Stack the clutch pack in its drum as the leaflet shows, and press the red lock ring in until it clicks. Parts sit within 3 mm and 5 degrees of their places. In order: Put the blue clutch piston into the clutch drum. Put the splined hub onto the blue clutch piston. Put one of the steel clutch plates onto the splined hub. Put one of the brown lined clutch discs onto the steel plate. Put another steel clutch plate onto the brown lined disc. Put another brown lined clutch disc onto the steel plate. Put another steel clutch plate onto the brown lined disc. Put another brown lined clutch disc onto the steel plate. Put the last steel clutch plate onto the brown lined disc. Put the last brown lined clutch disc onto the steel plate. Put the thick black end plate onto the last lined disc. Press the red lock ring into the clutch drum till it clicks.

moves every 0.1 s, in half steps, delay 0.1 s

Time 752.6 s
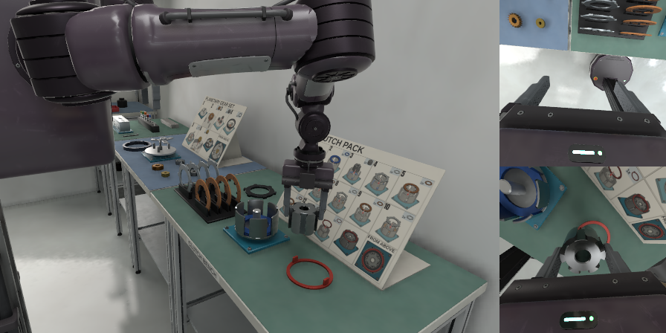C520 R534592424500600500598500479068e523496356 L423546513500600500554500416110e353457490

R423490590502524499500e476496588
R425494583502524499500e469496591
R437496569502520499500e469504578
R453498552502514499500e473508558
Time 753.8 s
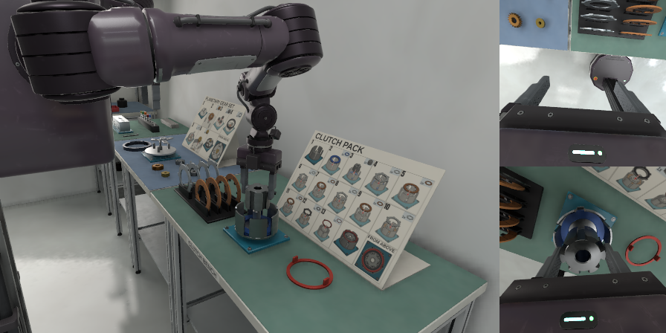C520 R509594453500600500589500454068e515498384 L423546513500600500554500416110e353457490

hold
R500490494
hold
R501490496
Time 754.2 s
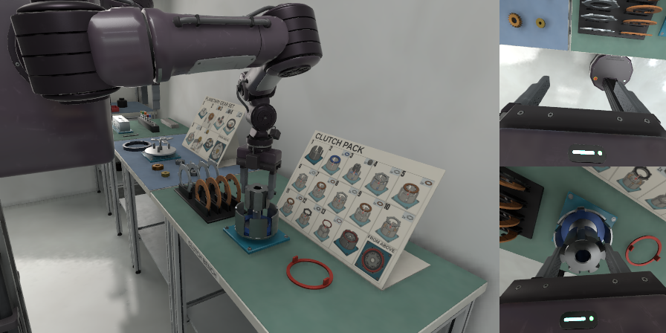C520 R509594453500600500589500454068e515498384 L423546513500600500554500416110e353457490

hold
hold
R497494497
R499498496
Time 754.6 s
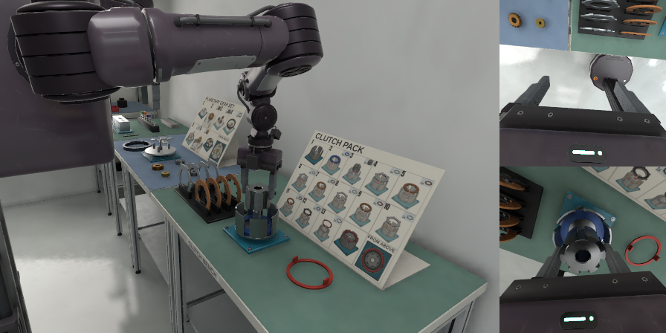C520 R510594453500600500589500454068e515497384 L423546513500600500554500416110e353457490

R499504496
R499510496
R497516497
R497520497
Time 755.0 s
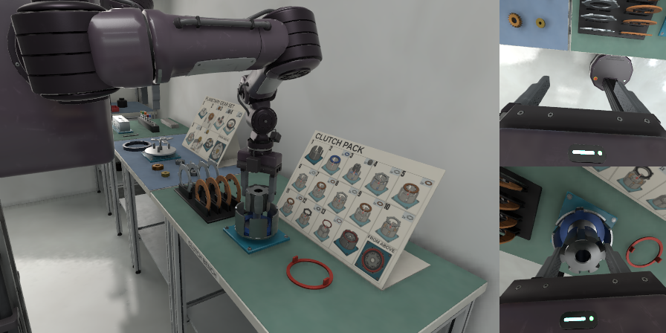C520 R510597453500600500589500454068e515499384 L423546513500600500554500416110e353457490

R499524496
R499530496
R499530496
R498526494
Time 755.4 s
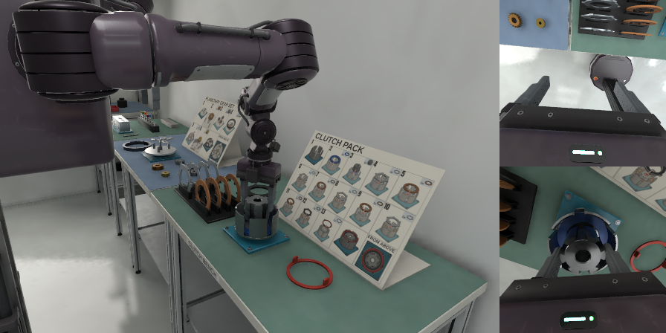C520 R510604453500600500589500454068e514503385 L423546513500600500554500416110e353457490

R498516494
R498508494
hold
hold
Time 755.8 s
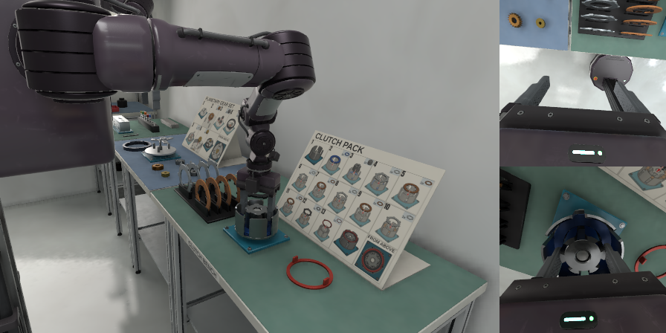C520 R510611453500600500589500454068e513507386 L423546513500600500554500416110e353457490

hold
R498500494500500500520 L498498494500500500460
L498498494500500500460
L499498496500500500460
hold
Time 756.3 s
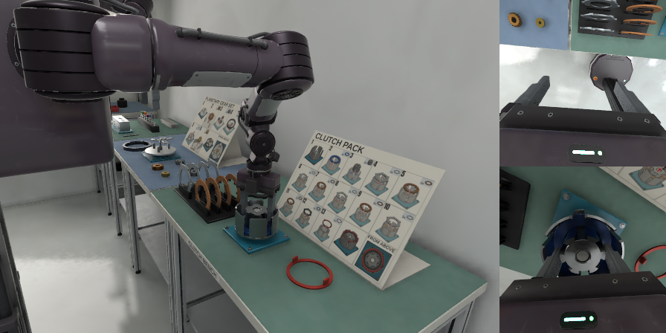C520 R510611453500600500589500454068e513507387 L423546513500600500554500416110e353457490

L499498498500500500460
L499498496500500500460
L499498496500500500472
hold
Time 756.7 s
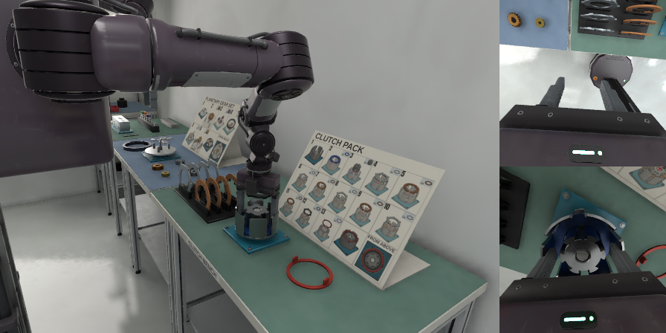C520 R510611453500600500589500454088e513507387 L423546513500600499554499416053e353457490

hold
hold
R499496496 L499496496501500498500
R499488496 L508496493497502490500
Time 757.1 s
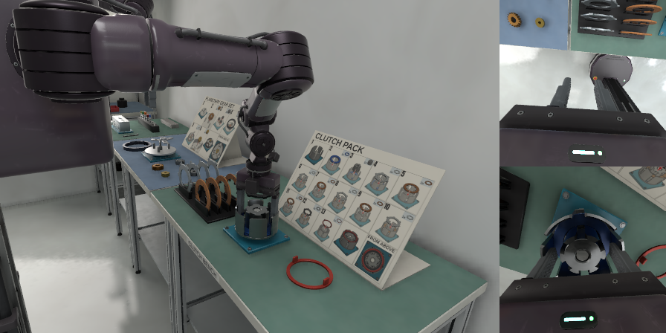C520 R510611453500600500589500454088e513507387 L423546513500600499554499416039e353457490

R501478496 L522494491490504482500
R505462488500504500500 L540490488483506465500
R512452476500506500500 L560484484476510447500
R525448451499512498500e521464458 L575478480467512433500e444588508
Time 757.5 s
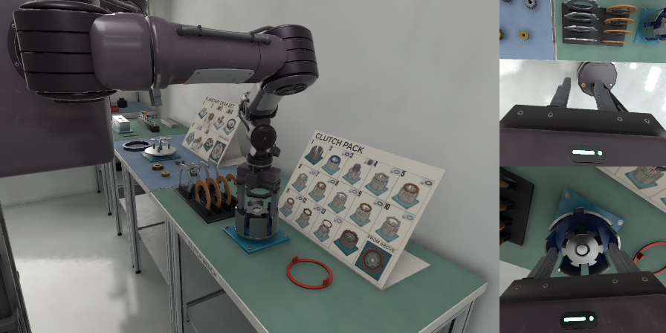C520 R509605452499600501589501453086e514505385 L430545512521597489548480415039e347464491

R538448426499518498500 L586472472463514425500e454584506
R544462410500520500500 L589468471464516423500e469576509
R551476399498524501500 L588466474464516423500
R553482399498526501500 L591470475468522426500
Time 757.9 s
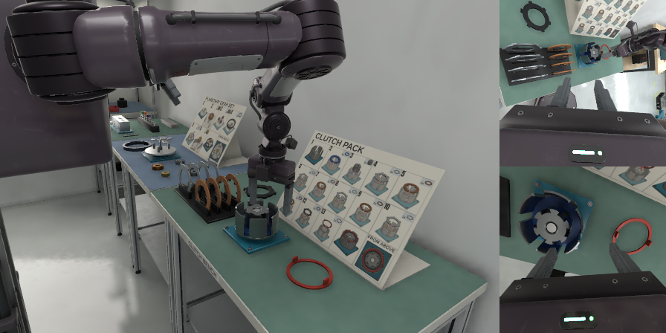C520 R518596435501600500581500442088e520498370 L449539506565565460514438423039e336482493

R551482399500526500500 L592478473473530431500
R551480399500524500500 L598488464481540437500
R551478397498524501500 L602496457491548442500
R545480407498522501500 L598506456505550453500
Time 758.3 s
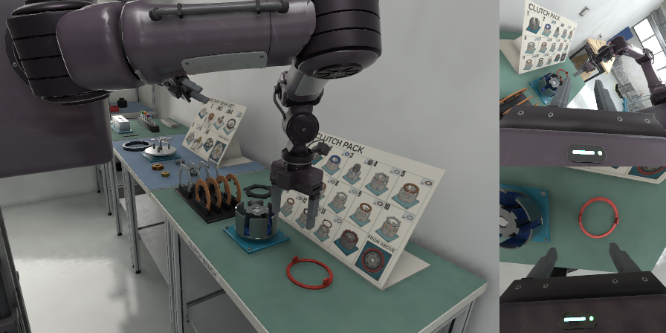C520 R530591413501600500568500427088e523496347 L471535500571519432460431440039e346499505

R537484422500518500500e490488438 L584512460517548466500
R523488445500512500500e492492459 L554516471530540481500
R512490469500508500500 L525520484542532494500
R503494482 L505524496552526505500
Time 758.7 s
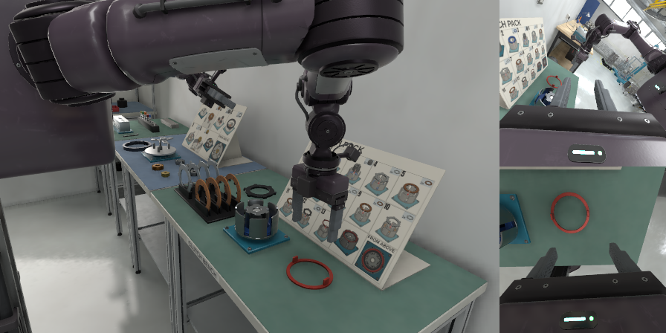C520 R537589399500600500559500419088e521494331 L487539493547518414428451450039e375514517

R500496492500502500500 L493530506560522513500
R499498496 L485534513568520517500
L480536518577520519500e555414488
L480538523583522521500e550402479
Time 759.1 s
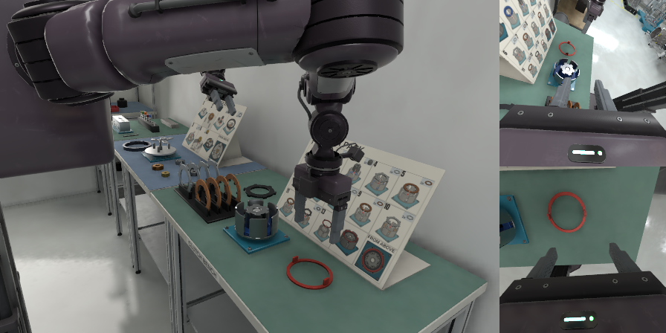C520 R538588397500600500557500418088e521494329 L485546495529560426423469444039e391497518

L480536525584522523500e553412474
L481534529583520521500e551438474
L484536530575508515500
L488538529562490506500
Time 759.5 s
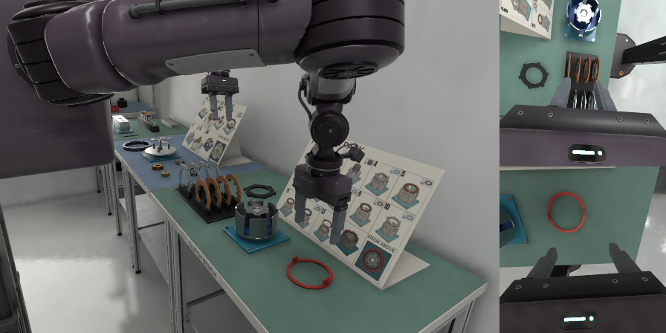C520 R538588397500600500557500418088e521494329 L482554502509596474417492444039e400480513

L490542528546466493500
L493548527531444478500
L495550526517430466500
L495548526508426456500
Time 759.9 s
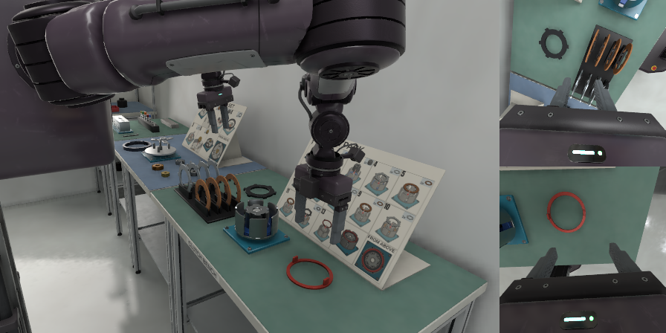C520 R538588397500600500557500418088e521494329 L480564508519598509440519422039e397481514

L495548526500426450500e437552513
L497546526494426445500e435550507
L497544526489430443500e429554500
L497546524484434440500e432558495
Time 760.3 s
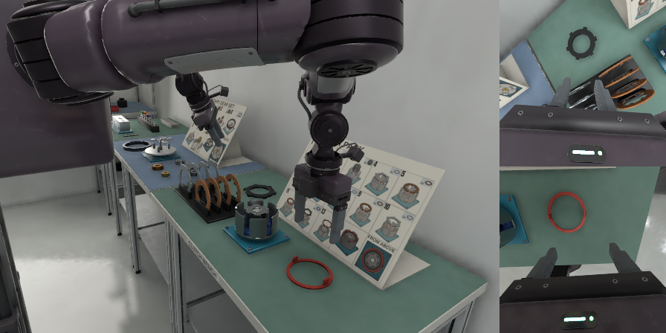C520 R538588397500600500557500418088e521494329 L480575515545585526502528404039e382492517

L496542520483444443500e441548492
L495534518483454449500e456540492
Re502498508 L496524514487466464500e477532494
L496514507493480477500e486526496
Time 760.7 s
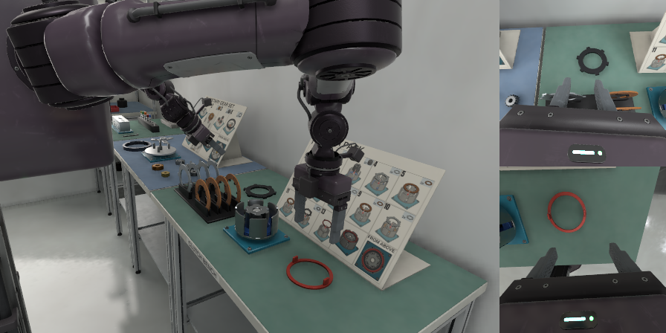C520 R538588397500600500557500418088e521495329 L479584520562568539548506412039e369503516

L497506503498490488500
hold
hold
L499500498
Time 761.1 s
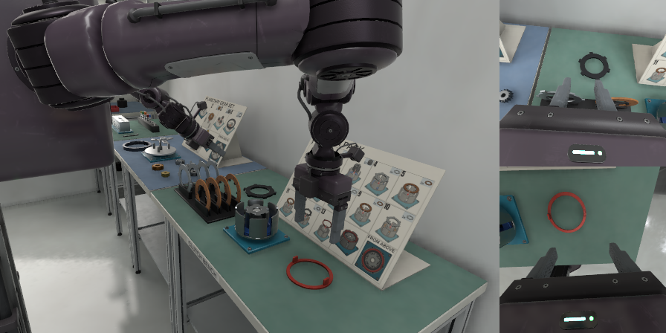C520 R538588397500600500557500418088e521495329 L479585521564564542554500416039e366506515

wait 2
R498500499 L499498496
hold
R498500501
hold
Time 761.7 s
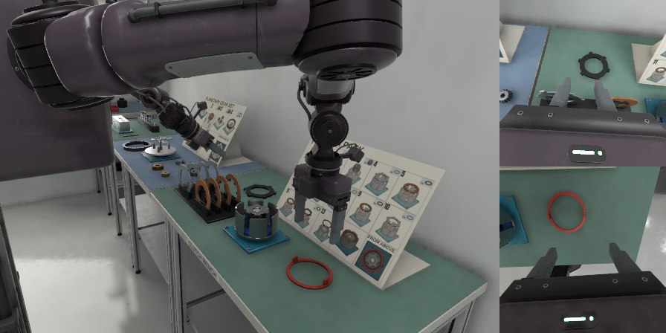C520 R538588397500600500557500418088e521495329 L479585520564564542554501416039e366506515

hold
hold
B496500500
B484500500
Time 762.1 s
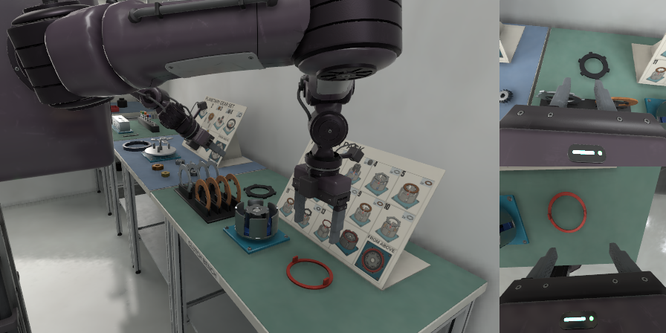C520 R538588397500600500557500418088e521495330 L479585520564564542554501416039e367506515

B468500500
B455499500
L484490490 B451499500
B455499501
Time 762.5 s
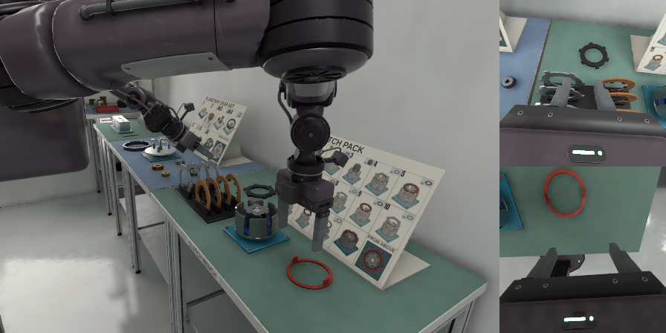C520 R525588389500600500557500418088e510495322 L467585512564564542554501416039e355506508

R504502501 B465499501
B482500500
hold
hold
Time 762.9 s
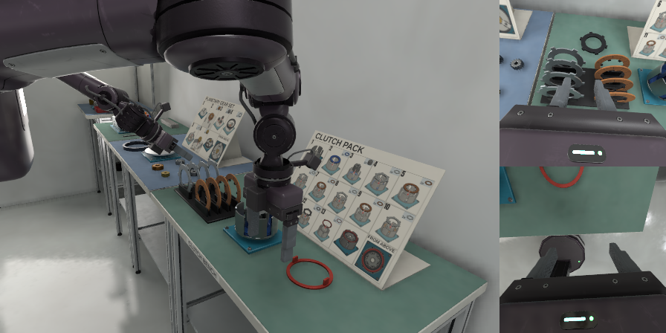C520 R513588381501600500557500418088e498495315 L454584504565564542554501416039e344506500

hold
hold
hold
hold
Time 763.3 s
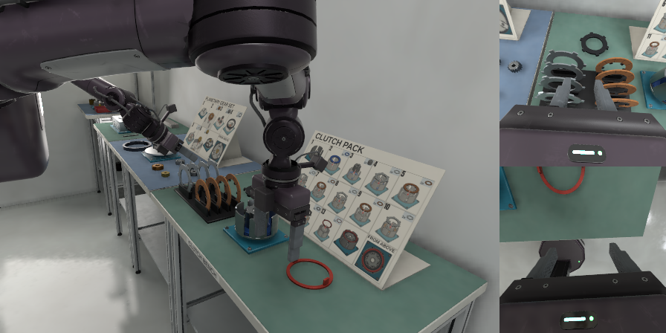C520 R515589383500600500557500418088e498495315 L457586506564564542554501416039e344506500

hold
hold
hold
L498500499
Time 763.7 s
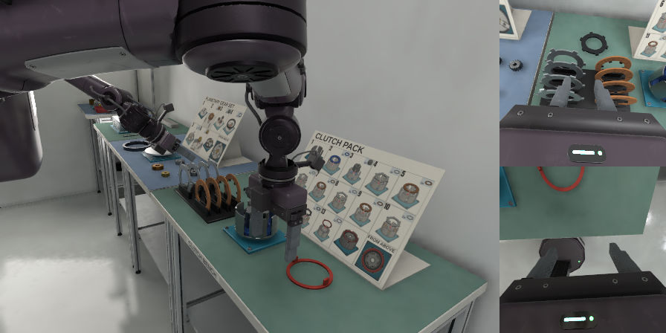C520 R515588382500600500557500418088e498495315 L456585505564564542554501416039e343506500

L484500490
L471508481
L462532476e481518491
L457556475e486524494
